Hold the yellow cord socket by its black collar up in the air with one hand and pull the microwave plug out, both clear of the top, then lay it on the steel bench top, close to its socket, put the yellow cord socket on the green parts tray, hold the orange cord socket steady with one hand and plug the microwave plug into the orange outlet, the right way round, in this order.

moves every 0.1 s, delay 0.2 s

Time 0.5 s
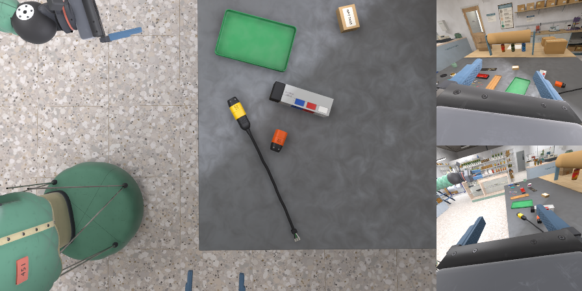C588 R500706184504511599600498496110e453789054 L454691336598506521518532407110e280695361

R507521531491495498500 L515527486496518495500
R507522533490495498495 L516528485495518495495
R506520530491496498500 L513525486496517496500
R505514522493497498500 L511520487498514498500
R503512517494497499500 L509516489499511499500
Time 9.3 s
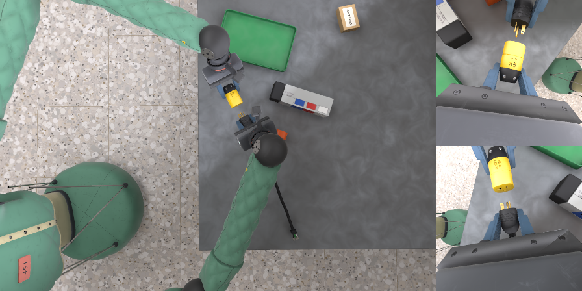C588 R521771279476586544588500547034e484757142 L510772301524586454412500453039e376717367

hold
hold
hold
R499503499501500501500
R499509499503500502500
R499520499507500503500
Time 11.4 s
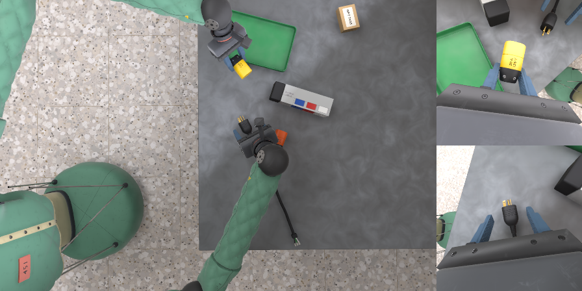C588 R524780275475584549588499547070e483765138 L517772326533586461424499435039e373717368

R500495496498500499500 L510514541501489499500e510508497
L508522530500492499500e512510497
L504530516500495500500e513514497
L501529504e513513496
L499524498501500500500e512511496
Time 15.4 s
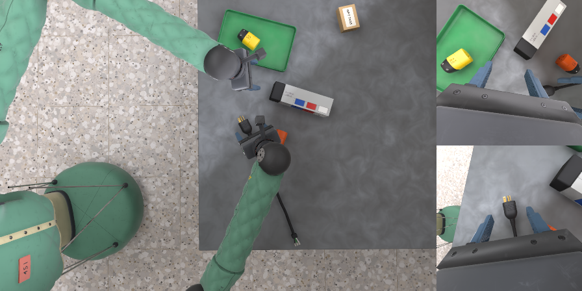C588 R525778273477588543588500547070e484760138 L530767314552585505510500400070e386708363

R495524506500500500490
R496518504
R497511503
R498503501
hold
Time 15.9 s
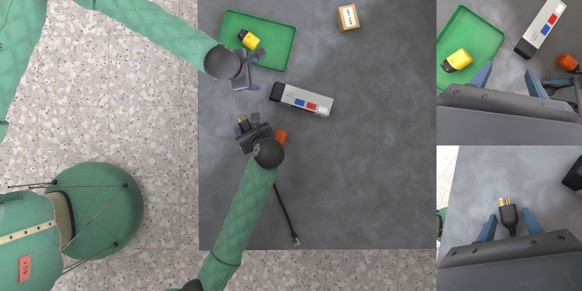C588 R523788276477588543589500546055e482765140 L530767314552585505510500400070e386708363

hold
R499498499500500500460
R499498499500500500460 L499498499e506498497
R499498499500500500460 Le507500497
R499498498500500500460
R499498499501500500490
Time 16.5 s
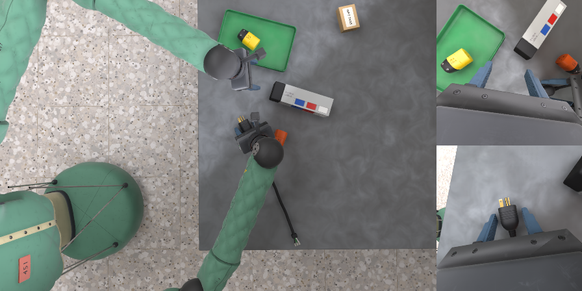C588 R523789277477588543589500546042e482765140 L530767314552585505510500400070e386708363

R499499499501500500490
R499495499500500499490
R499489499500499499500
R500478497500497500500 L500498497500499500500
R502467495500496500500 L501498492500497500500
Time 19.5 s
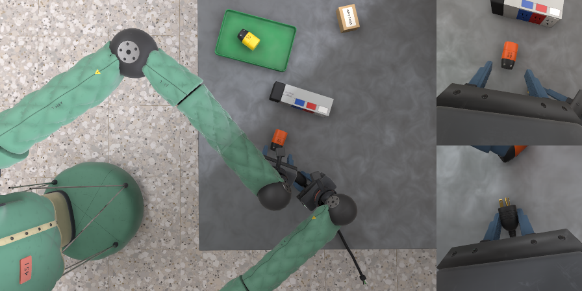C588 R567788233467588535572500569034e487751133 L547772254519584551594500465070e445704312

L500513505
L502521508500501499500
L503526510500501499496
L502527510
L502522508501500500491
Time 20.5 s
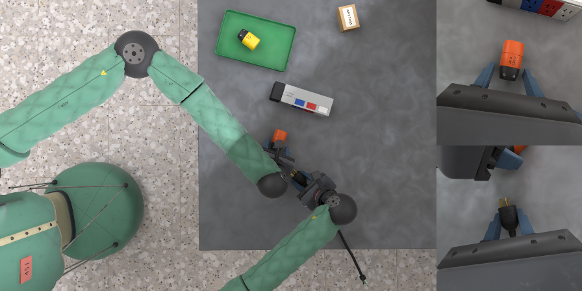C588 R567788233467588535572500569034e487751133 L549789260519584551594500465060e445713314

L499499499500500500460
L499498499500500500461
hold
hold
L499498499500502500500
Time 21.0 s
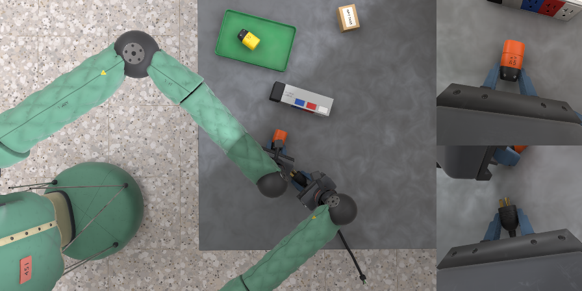C588 R567788233466588535572500569034e487751133 L549789260519584551594500465039e445713314

L499497499500505500500
L498496499500510499500
L497495499500514499500
L496495499500517500500e494499509
L496495500500519500500e492498511
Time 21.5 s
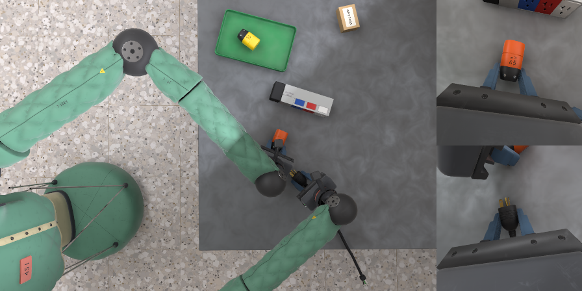C588 R567788233466588535572500569034e487751133 L549789260523584550591500458039e444712316

L496495499500520500500
L496497499500520500500
L497495499500519500500
L496497500500520500500
L496498499500520500500
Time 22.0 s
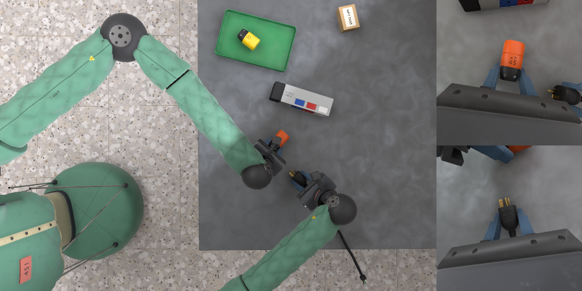C588 R567788233467588535572500569034e487751133 L548787260538584539572500430039e437710324

L496498500500520500500
L496498499500519500500e491502510
L496498499500520500500
L496498499500520500500
L496498500500520500500
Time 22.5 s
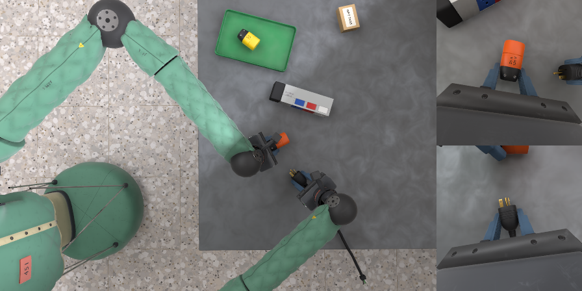C588 R567788233466588535572500569034e487751133 L546787261550584522540500408039e428709334

L496498499500520500500
L496498499500519500500
L496499499500520500500e493504507
L496498499500520499500e494504506
L496498499500519499500e495505505
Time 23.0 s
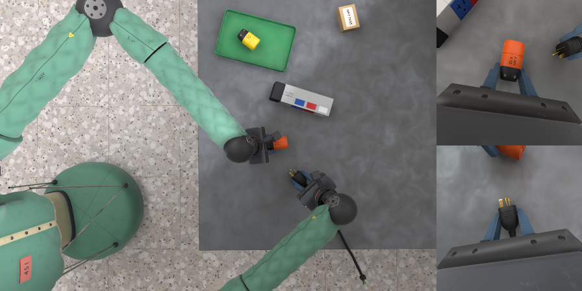C588 R567788233467588535572500569034e487751133 L545787261554584505509500400039e422710340

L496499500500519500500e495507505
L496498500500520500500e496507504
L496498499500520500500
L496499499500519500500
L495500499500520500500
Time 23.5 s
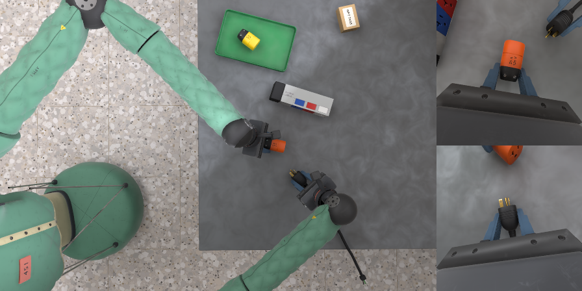C588 R567788233467588535572500569034e487750133 L543787261553584486473501404039e416710345

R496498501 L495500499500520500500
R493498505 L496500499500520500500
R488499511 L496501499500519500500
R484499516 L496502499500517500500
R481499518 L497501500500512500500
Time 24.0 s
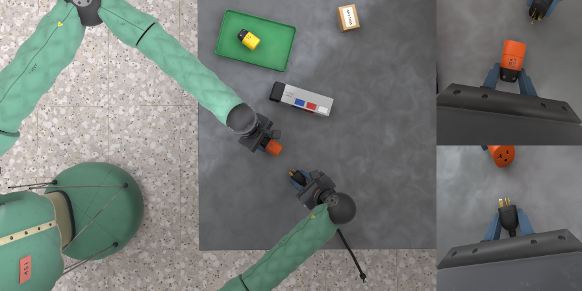C588 R566788234467588535572500569034e487751133 L541788261545584469442501419039e413714347

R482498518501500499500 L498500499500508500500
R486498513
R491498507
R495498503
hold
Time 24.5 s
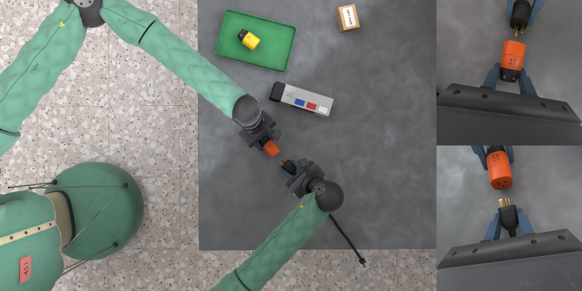C588 R558788243467588535572499569034e486754133 L541789261538584460427500431039e413718348

hold
hold
L499500499500500500511
hold
hold
hold
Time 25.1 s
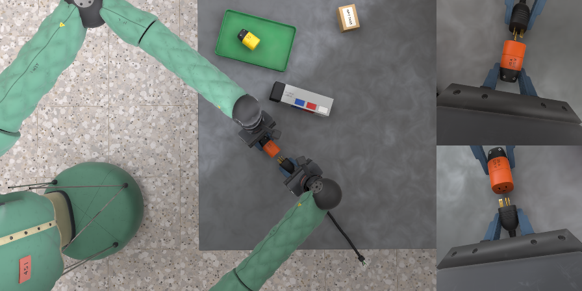C588 R557788244467588535572499569034e486754134 L541789261538583460427500431041e413718348

L499497498501500500460
L498497498501500500460
L498498499500500500460
L499499500500500500460
L499499499500500500490e508502494
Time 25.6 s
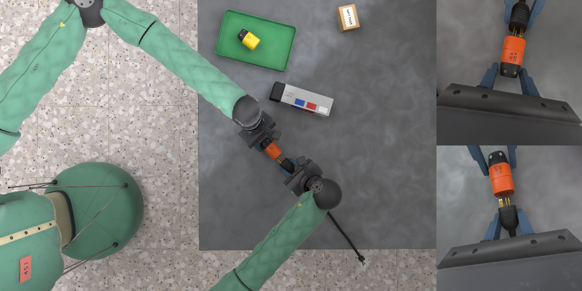C588 R557788244467588535572499569034e486754134 L540789261538584460427501432038e413718348

L499499499500500500490
L499499499500500500490
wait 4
R499499499
R499499499499499501500
R498499501
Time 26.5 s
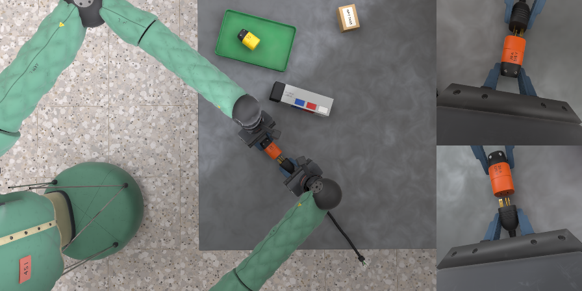C588 R557788244467588535572499569034e486754134 L540789261538583460427500432037e413717348

R496498503
R494498504
R492498505
R492498506 L500498498
R491499507 L501498497
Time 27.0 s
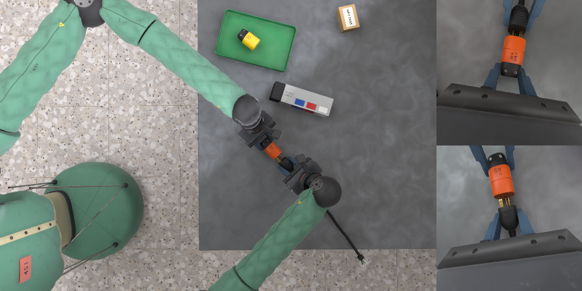C588 R556789245466588534572501570034e486754135 L540789261538583460427500432037e413717348

R491499507501500500500 L502499495
R490500508502500501500 L503499494
R490500508 L505499493
R488500510501499501500 L506499492
R487500512 L506499491
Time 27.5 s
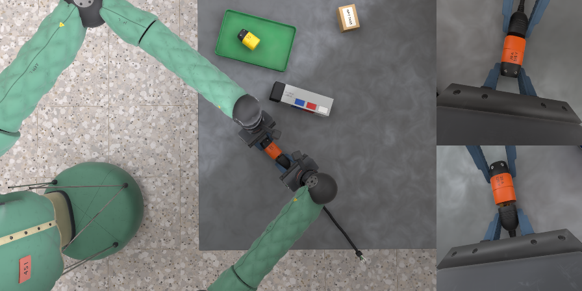C588 R554789247467588535572500569034e486755135 L540789261537584460427500432037e413717348

R485500513
R486500512
hold
R491500507 L504499493
R494499503501498501500 L501499495
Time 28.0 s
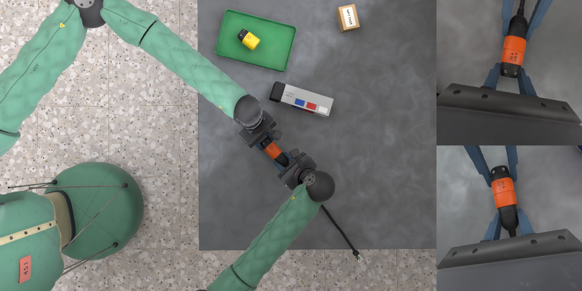C588 R553788249468588534573500569034e486755136 L540789261536585461427500432037e414717347

R497499500 L500499496
R500499497 L500499497
L500499498
R500499497
hold
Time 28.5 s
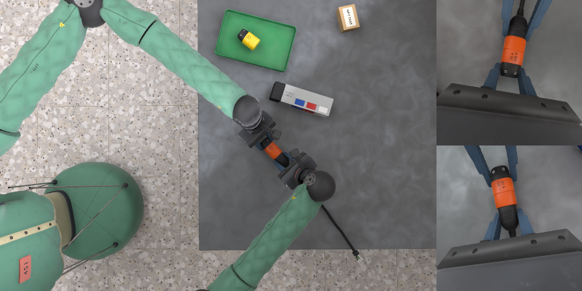C588 R553788249467588534572500570034e486755136 L540789261537584461427500431037e413717347

hold
R500499498500500500540 L499499499500500499540
R500499498500500500540 L499499499500500499540
R500499498500500500540 L498499499500500500540
R499498498500500500533 L499498499500500500534
L499497499
hold
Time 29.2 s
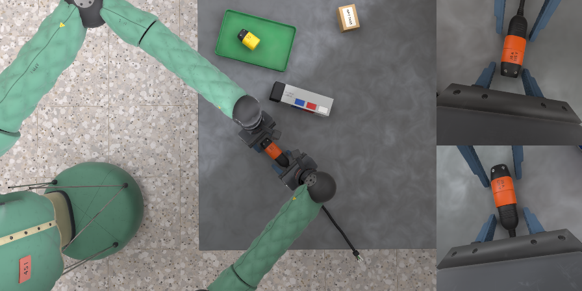C588 R553789248467588534572500569068e486755136 L540790261537584460427500431067e413717348

R499496498 L498495499
R500492498 L498492500
R502485496e500494514 L496485503
R504476493e501490514 L493476505
R506466491 L490466508
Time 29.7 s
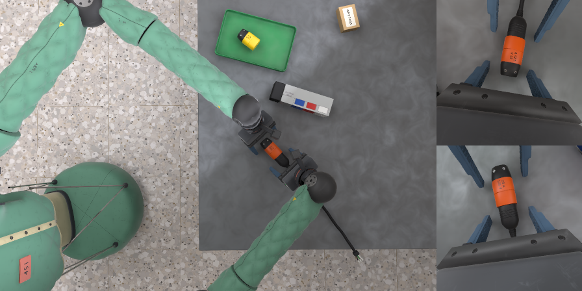C588 R553788248467588534572500569080e486754135 L540788261538584460427500431080e413717348

R507459490 L489460509
R508458490 L489460510
R507463490 L491463508
R506470492 L492471506
R503480494 L494481503
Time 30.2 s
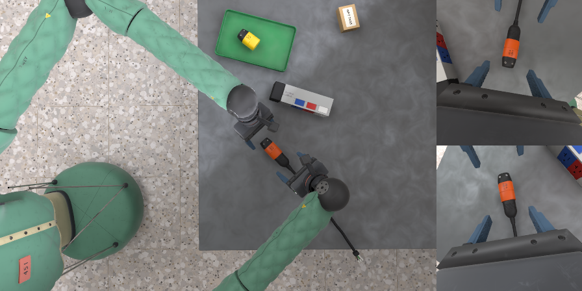C588 R557771244467588534572500569080e488746135 L536772266538584460427500431080e406711352

R501488497 L497488501e504497497
hold
hold
hold
hold
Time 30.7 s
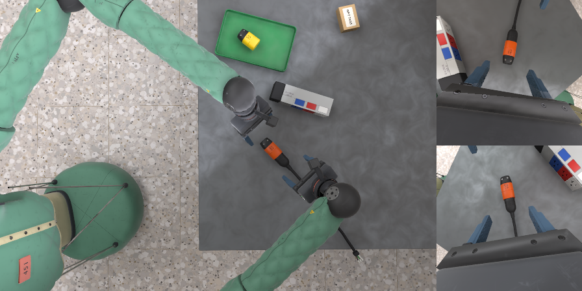C588 R559763242467588534572500569080e489741135 L534763268538584460427500431080e403707353

hold
hold
L499498499
hold
hold
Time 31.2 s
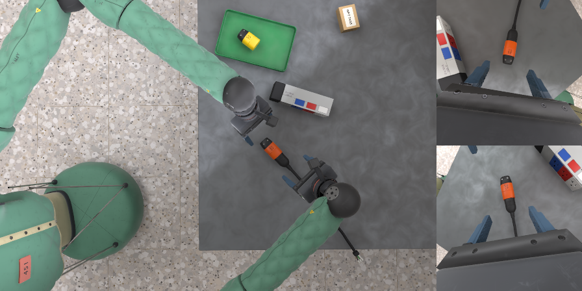C588 R559763242467588534572500569080e489741135 L534764268538584460427500431080e403707353

hold
hold
hold
hold
hold
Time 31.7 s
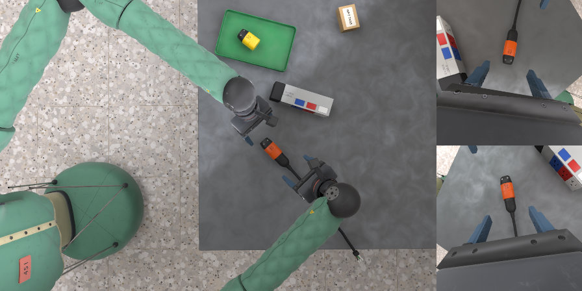C588 R559763242467588534572500569080e489741135 L534764268538584460427500431080e403707354

done
